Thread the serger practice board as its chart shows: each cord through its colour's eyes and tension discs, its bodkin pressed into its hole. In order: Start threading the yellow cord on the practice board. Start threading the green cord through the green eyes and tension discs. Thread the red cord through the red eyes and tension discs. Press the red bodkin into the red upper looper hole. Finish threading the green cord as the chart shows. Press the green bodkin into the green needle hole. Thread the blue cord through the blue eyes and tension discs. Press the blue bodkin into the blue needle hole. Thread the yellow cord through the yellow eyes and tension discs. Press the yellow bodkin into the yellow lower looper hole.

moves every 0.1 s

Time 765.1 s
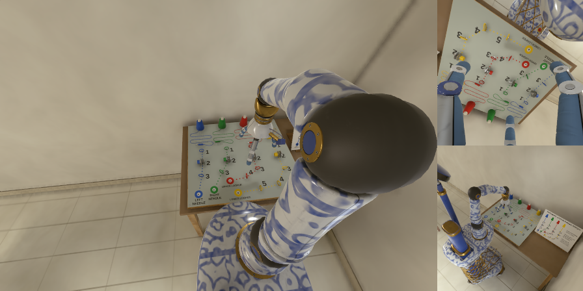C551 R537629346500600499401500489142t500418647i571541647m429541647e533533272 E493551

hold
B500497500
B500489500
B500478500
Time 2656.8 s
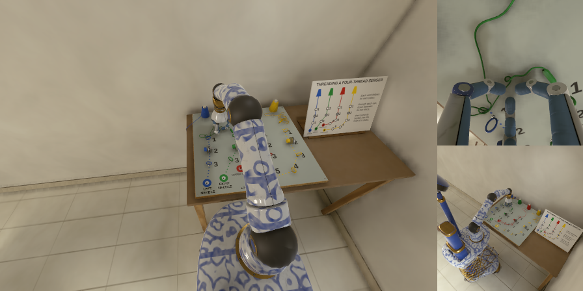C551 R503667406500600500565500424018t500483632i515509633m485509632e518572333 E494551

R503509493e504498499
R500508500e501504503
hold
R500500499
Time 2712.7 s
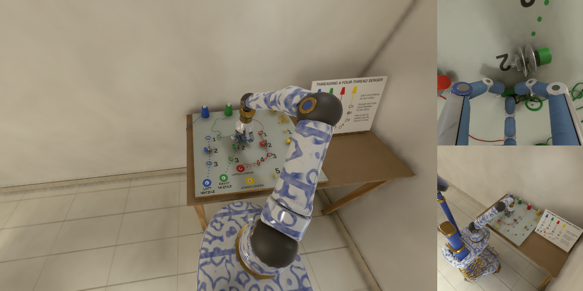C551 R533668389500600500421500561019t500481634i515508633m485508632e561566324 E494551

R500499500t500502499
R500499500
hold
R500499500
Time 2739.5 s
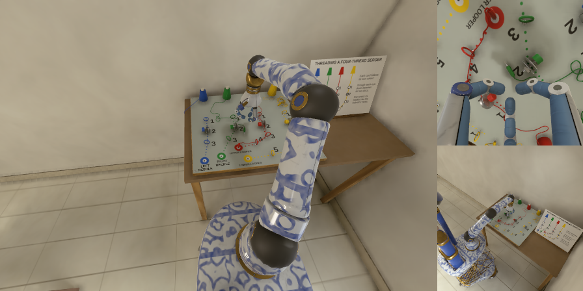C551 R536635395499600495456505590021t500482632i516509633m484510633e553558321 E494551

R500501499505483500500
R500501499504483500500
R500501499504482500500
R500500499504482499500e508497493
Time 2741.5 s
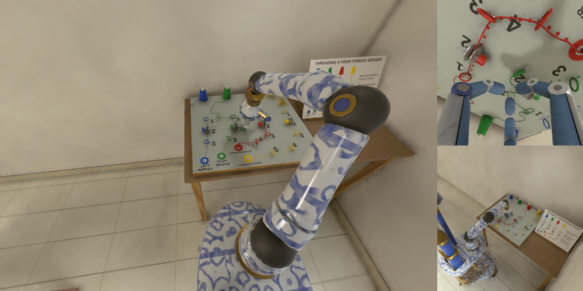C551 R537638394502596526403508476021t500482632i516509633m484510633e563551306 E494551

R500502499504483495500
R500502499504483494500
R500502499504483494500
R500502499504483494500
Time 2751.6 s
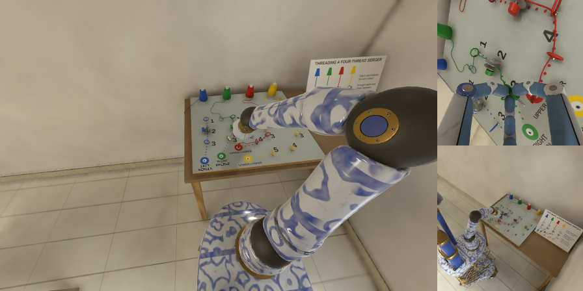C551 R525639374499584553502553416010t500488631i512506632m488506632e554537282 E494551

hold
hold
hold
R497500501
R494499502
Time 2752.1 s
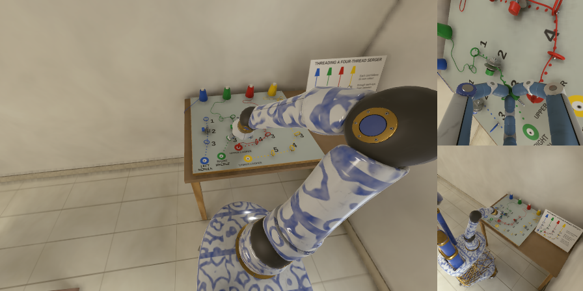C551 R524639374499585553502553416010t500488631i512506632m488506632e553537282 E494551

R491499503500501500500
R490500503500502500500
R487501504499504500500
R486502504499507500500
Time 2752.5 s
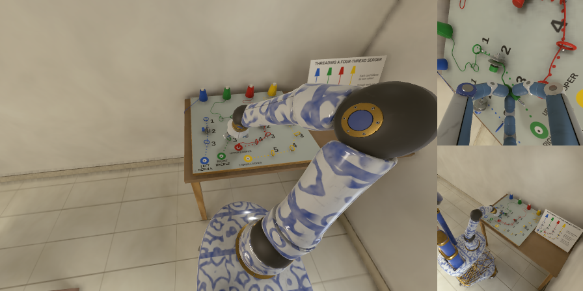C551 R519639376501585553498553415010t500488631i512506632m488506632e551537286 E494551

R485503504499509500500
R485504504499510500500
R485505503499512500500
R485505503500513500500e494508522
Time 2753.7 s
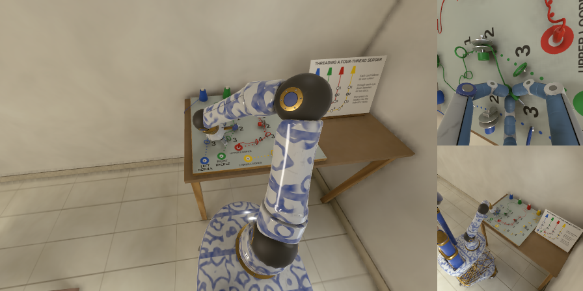C551 R504649379528584546456554428010t500488631i512506632m488506632e539548311 E494551

R497509500
R498507500
hold
R500501500
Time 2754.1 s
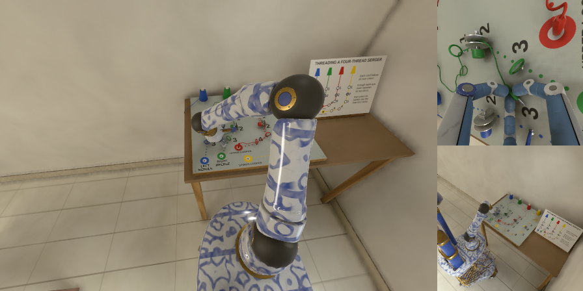C551 R503652380529584546456555429010t500488631i512506632m488506632e538549314 E494551

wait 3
R501501500
R500502500
R500502500
hold
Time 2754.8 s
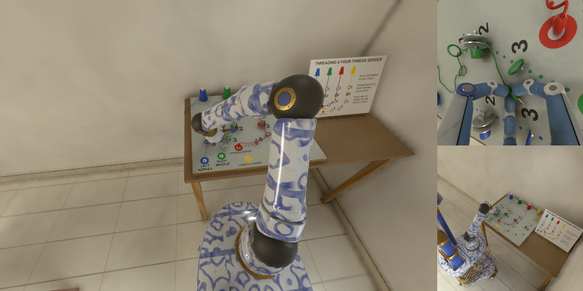C551 R503652380529584546456555429010t500488631i512506632m488506632e538550314 E494551

hold
R500500500
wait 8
Ri499500499m501500499
Ri501500500m501500500
Rt500499500m499501500
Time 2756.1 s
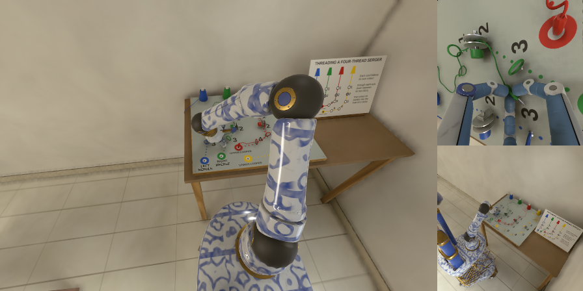C551 R503652380529584546456554429010t500488631i512506632m488506632e538550314 E494551

Ri501501500
hold
Rt500499500
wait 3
Ri501501501
hold
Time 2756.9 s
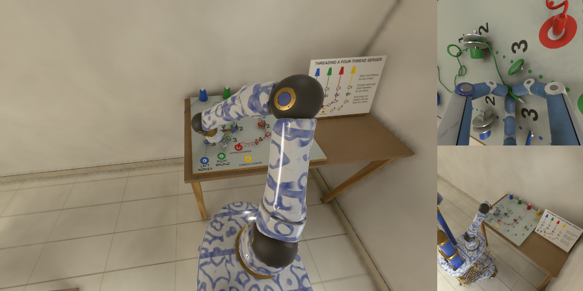C551 R503652380529584546456554429012t500487631i513506632m487507632e538550314 E494551

hold
Rt500498500i503503501m498501500
hold
hold
Ri503503500
hold
hold
Ri501502501
hold
hold
Rt500499500i502503502m498501500
hold
hold
Rt500499500
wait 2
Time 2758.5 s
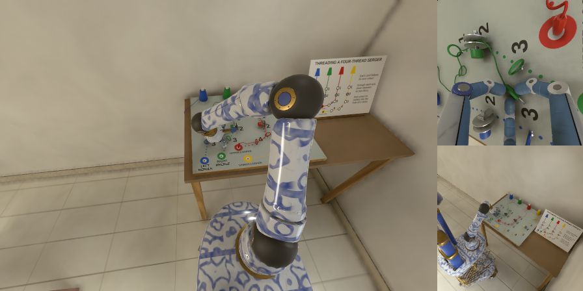C551 R503652380529584546456554429019t500483631i516508632m484508632e538550314 E494551

R500498499
R500495499
R500493500i501501501
R501493501t500499501i499499500
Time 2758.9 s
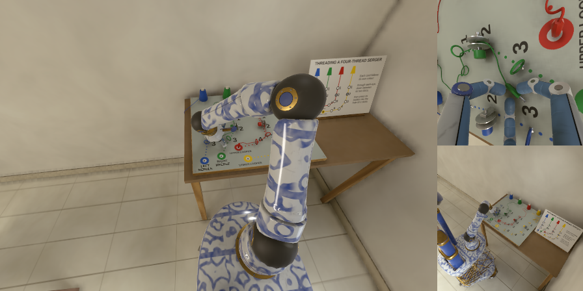C551 R503650379529584546456554429021t500483631i517510633m484509632e538549313 E494551

Rm500501501
R500498500t500499501i499499499
hold
Rt500499500
R499500500500501501500t500502500i497499500m502499500
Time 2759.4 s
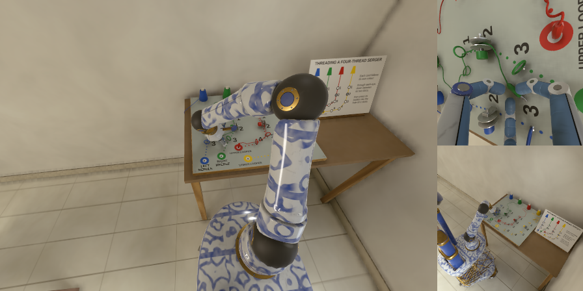C551 R503649379529584546456555429021t500482632i516509632m484510633e538548312 E494551

R499497500501507504500t500501499i498499499m502499499
R500494499503512507500i498499499m502498499
R500495499504515508500t500500501i500500501m501500500
R500497499503515509500t500501500i498499499m502499499e502499499
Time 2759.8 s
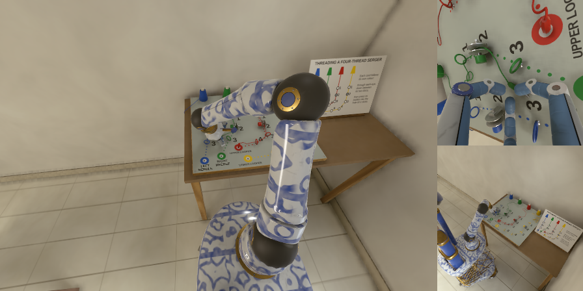C551 R503648379528585545441553439017t500483632i514508632m486508632e537547311 E494551

R499498500503515509500
R500498499503516509500t500501500i499500500m500499500
R499498499503516509500t500501500i499499500m501499500
R500498499503516509500t500501501i500500501m501500501
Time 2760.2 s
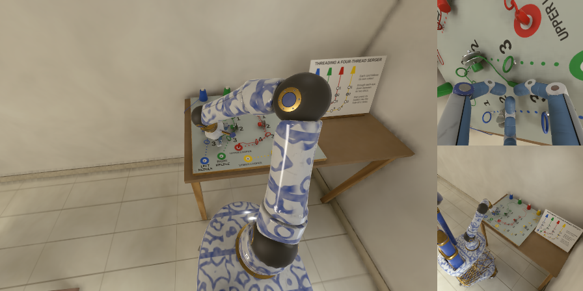C551 R502647379527586543421545458015t500484632i513508632m486508632e538547310 E494551

R500498500503516509500t500501500i499499500m502499500
R499499500503516509500t500501499i498499499m502499499
R499499500503516509500t500501500i500500501m500500501
R500499499503516509500m499500501
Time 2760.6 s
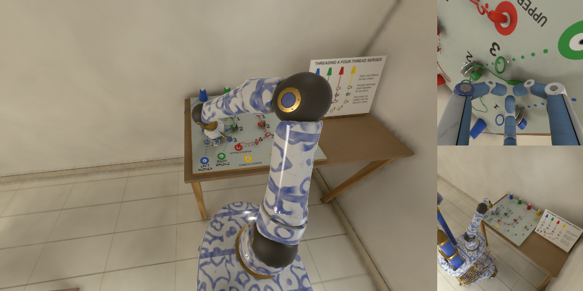C551 R502647379525588541408535481012t500485632i512507632m488507632e537546309 E494551

R500499499503516508500t500500501e501500499
R500499499503516508500
R499499499503517508500
R499499499503517508500
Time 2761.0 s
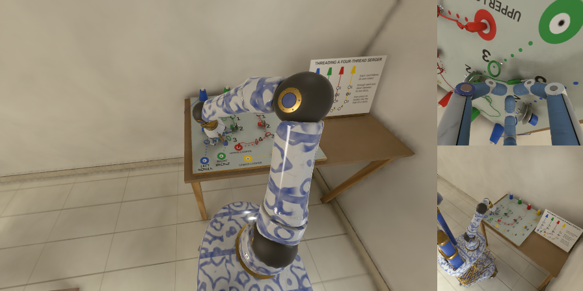C551 R502646378525589539403524507013t500486633i512507633m487507633e537546309 E494551

R500499500503516508500
R500499500502516508500
R500500499502516508500
R500500499503517508500
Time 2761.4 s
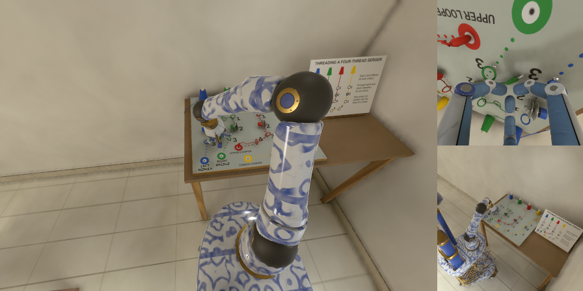C551 R502646378523590537406511532013t500486633i513507633m487507633e536545308 E494551

R500499499503517508500
R499499500502516508500
R499499499502516507500e501501501
R500500499502517507500
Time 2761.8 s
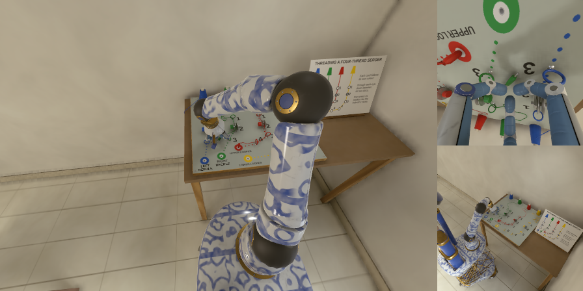C551 R502646377522591535417499555013t500486633i513507633m487507633e536545307 E494551

R500500499502517507500
R499499499502517507500
R499499500502517507500
R500500500502517507500
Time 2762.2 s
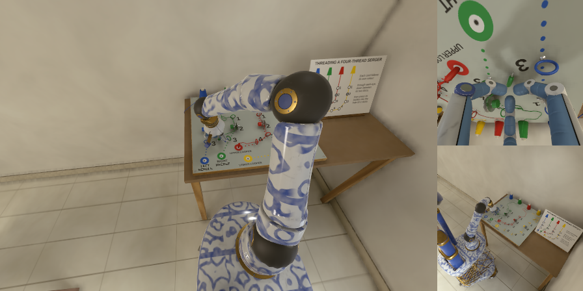C551 R501646377521592532435489575013t500486633i513507633m487507633e535545307 E494551

R500500500502517507500
R500499499502517507500
R500500499502517507500
R499500499502517507500
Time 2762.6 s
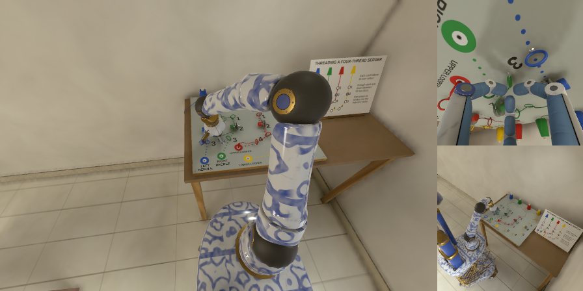C551 R501646377519593530458480588013t500486633i513507633m487507633e534544306 E494551

R499500499502517506500
R500500499502517506500
R500500499502517507500
R500499500501517507500
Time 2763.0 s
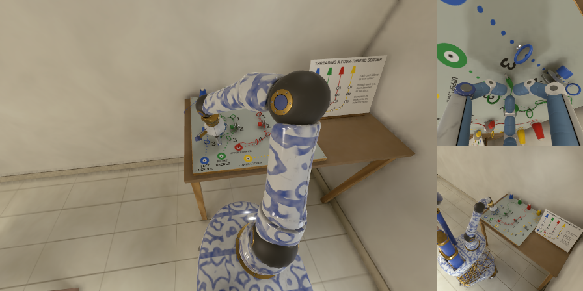C551 R501646376518594528485474595013t500486633i513507633m487507633e533544305 E494551

R499499500501517506500e501501502
R499500499501516505500
R500500499501510503500
hold
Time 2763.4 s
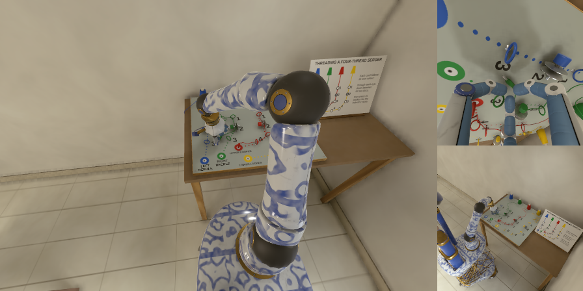C551 R501646376517595526508472596013t500486633i513507633m487507633e533544306 E494551

hold
R500500500501507503500
R500500500501515505500
R500500500501518506500
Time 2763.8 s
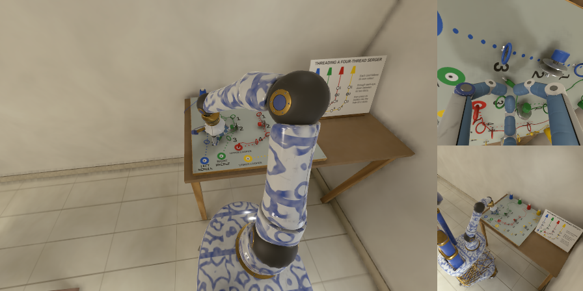C551 R501646376516595526520472594013t500486633i513507633m487507633e533544305 E494551

R500500499501518506500
R499499499501517505500
R499500499501517505500
R500500500501518505500
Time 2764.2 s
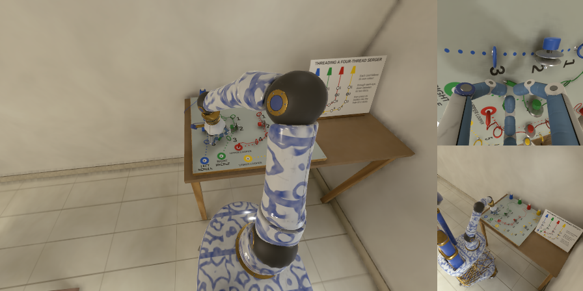C551 R500646376515596523546473584013t500486633i513507633m487507633e532543305 E494551

R500500499501518505500
R499500499501518505500
R500500499501518505500
R500500500501518505500
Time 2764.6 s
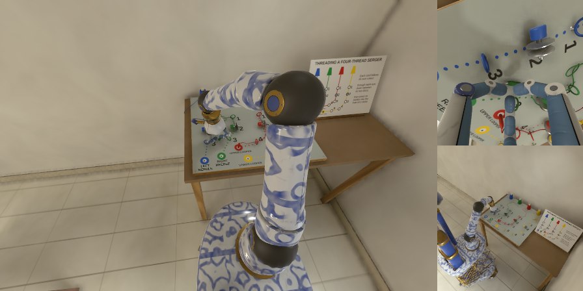C551 R500646375514597521570476568013t500486633i513507633m487507633e531543305 E494551

R499500500501518505500e502501502
R500500499500517505500
R500500499500517505500
R499500499501518504500
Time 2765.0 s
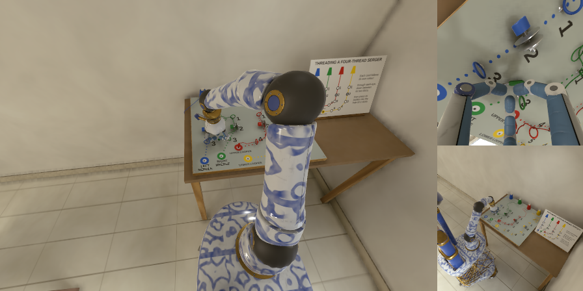C551 R500646375512598518587481546013t500486633i513507633m487507633e531544305 E494551

R500500499501518504500
R500500499500518504500
R500500500500518504500
R499500500500518504500
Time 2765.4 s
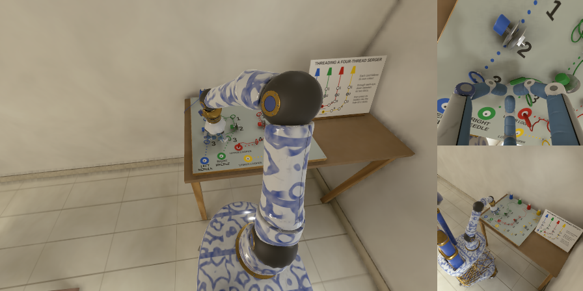C551 R500646374511598516597486520013t500486633i513507633m487507633e530544305 E494551

R499500499500518504500
R500500499500518504500
R500500499500518504500
R500500499500518504500
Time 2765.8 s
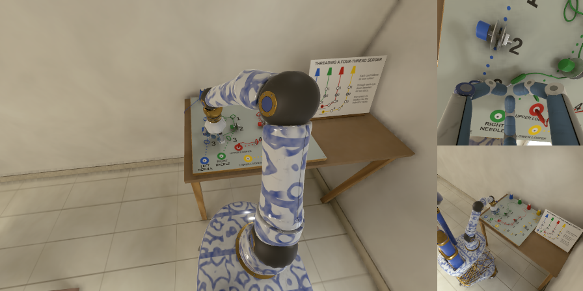C551 R499646374509599514599492492013t500486633i513507633m487507633e529543305 E494551

R499500499500518503500
R500500500500518503500
R500500500500518503500
R500500499500518503500
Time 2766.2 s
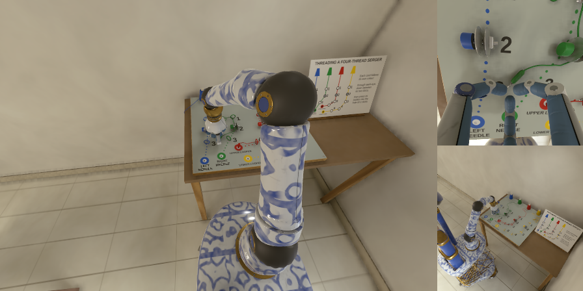C551 R499647374508599512594497465013t500486633i513507633m487507633e528544305 E494551

R499500499500518503500
R500500499499518503500
R500501499499518503500e501501502
R500501500500519503500
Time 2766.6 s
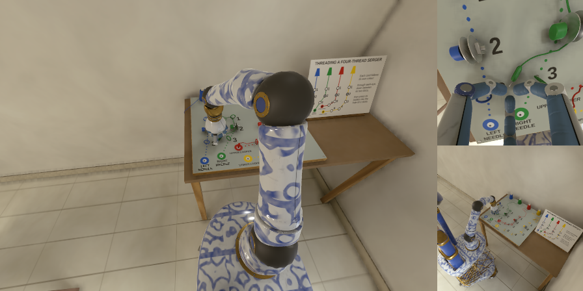C551 R499647373506599509580501440013t500486633i513507633m487507633e527544305 E494551

R499500500500519503500
R499500499499518503500
R500500499499518502500e490500498
R500501499499518502500e479499494
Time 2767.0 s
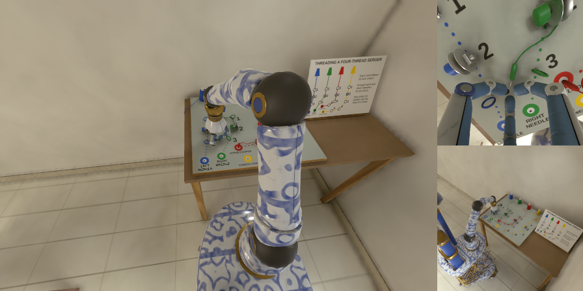C551 R499647373505600507560503420013t500486633i513507633m487507633e525544305 E494551

R499500499499517502500e474500492
R499499500500510501500
R500499500500503500500
R501500500
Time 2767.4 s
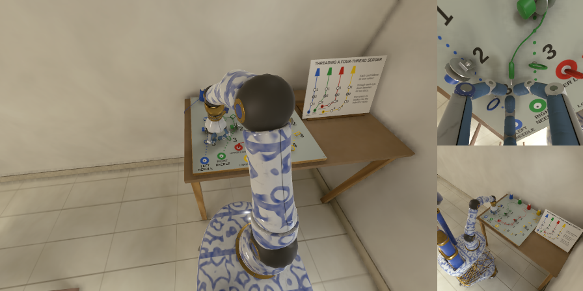C551 R498647373504600506546503411013t500486633i513507633m487507633e518544303 E494551

hold
hold
hold
R501504500500499500500e496500500
R501508499e494501500
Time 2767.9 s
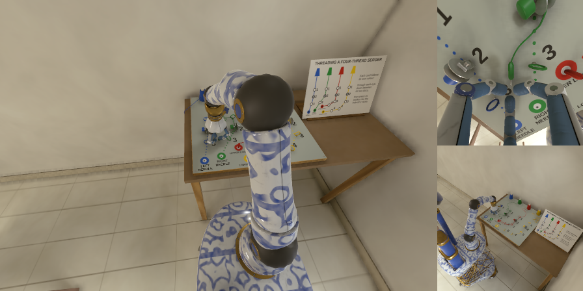C551 R499648373504600506547503412013t500486633i513507633m487507633e518544303 E494551

R500510498500499500500e494502501
R501511498e495502501
R501510499e495502502
R500508500e495502501
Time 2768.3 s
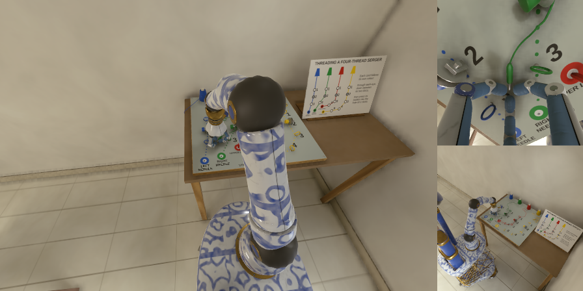C551 R499652372504600506548503412013t500486633i513507633m487507633e515545304 E494551

R500506500e495502501
R500504499e496501500
R501502500e497500500
hold
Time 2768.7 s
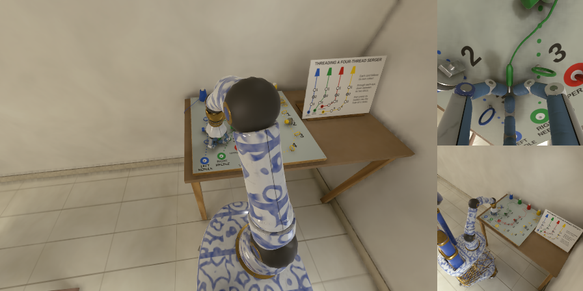C551 R499654372503600506548503412013t500486633i512507633m488506632e513546304 E494551

Rm500501501
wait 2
R500501500m500502502
R499500500
Re495501498
hold
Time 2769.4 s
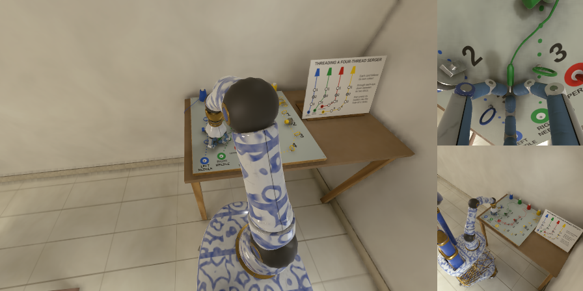C551 R499654372503600506548503412013t500485633i512507633m488507632e512546304 E494551

Rm499501502
Rm498501502
Rt500505500i495497500m504497501
Rm504497500
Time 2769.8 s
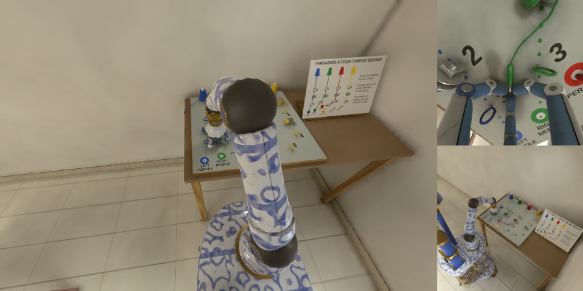C551 R499654372503600506548503412009t500488633i511506633m490506633e512546303 E494551

Rt500505500m504497500
Rt500505500i495497499m504497500
Rt500505500i495497500m504498501
Rt500501500i499499500m501500500
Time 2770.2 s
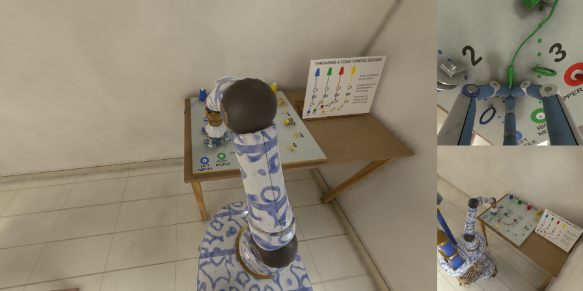C551 R499654372503600506548503412000t500492634i507504634m493504633e512546303 E494551

Rt500502497i497498496m503498497
R500502500i497498496
Rt500504498i495497497m504498498
Rm504498498
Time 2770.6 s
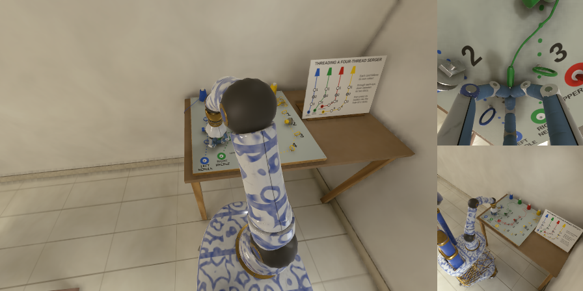C551 R499654372504600506548503412000t500492633i507504633m494504632e512546303 E494551

hold
hold
hold
R500499500
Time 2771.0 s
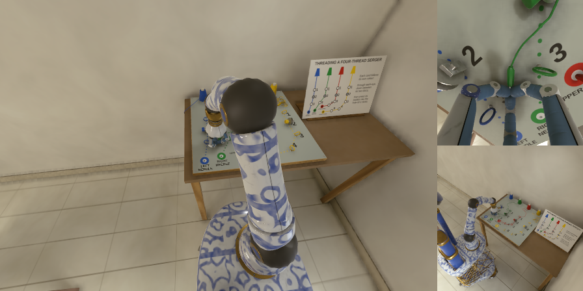C551 R499654372504600506548503412000t500493633i507504633m494504632e512546303 E494551

R500496500
R500494500
R500494500
R500495500
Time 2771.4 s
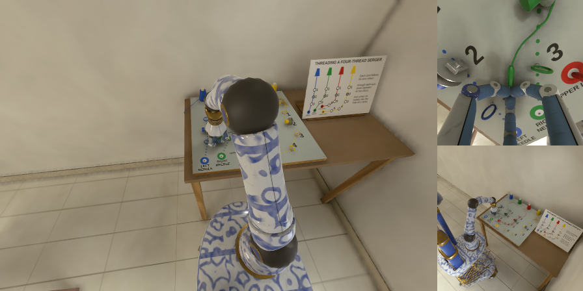C551 R499652372504600506548503412000t500493633i507504633m494504633e512545302 E494551

R500495500
hold
hold
R500499500
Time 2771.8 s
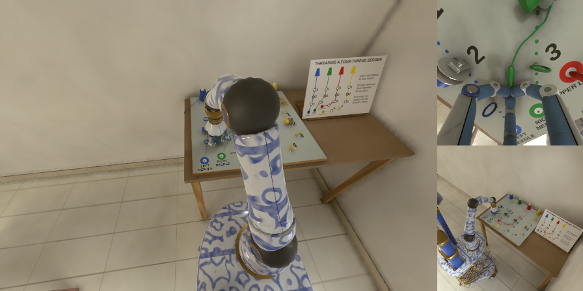C551 R499651372504600506548503412000t500493633i507504633m494504633e513545302 E494551

hold
hold
hold
R503497500498497501500
R505494501496493502500
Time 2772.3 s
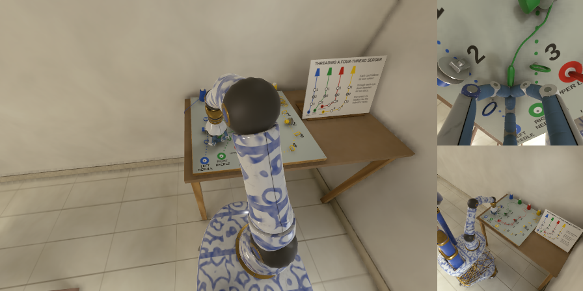C551 R499650372503600505549503413000t500493633i507504633m494504633e513545302 E494551

R507491501495490502500
R507490501493489502500
R508489501492487503500
R510489502491486503500
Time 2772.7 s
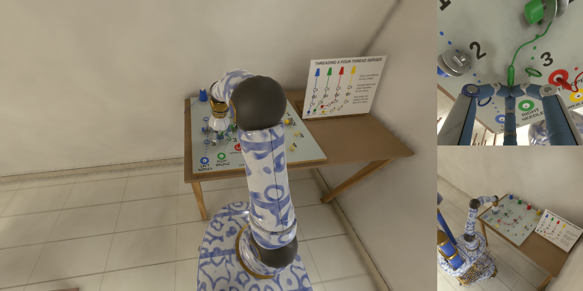C551 R502646372499600495563497423000t500493633i507504633m494504633e517545305 E494551

R511489502491485503500
R511490502492485503500
R511492501494484502500
R509495501496483501500
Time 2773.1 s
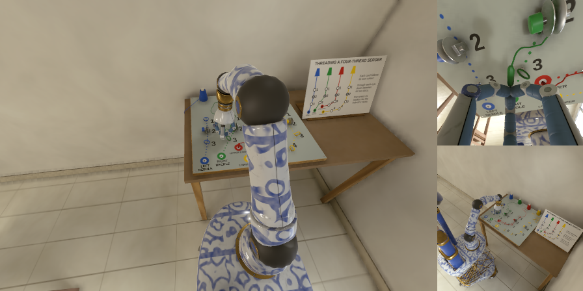C551 R507641372498599483580491440000t500493633i507504633m494504633e519548309 E494551

R509496501498483500500
R510497502499483499500
R509497502499483499500
R509498502499482499500
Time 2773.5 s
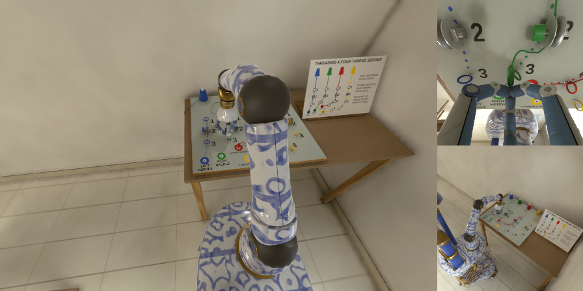C551 R511640373503598481592490463000t500493633i506504633m494504633e521548311 E494551

R510499502499482500500
R510499502499483500500
R510500503499483499500
R511500503500483499500
